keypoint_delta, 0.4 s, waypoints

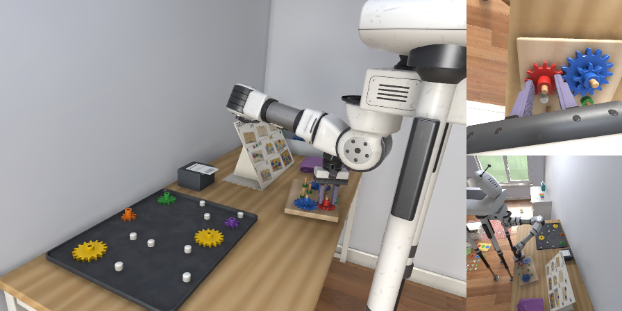R 363 504 1048, 0 100 0, -100 0 2, 35. Base. Camera 553, 2 32 95, 100 -5 0

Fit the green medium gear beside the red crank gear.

R500486500504499501495499501
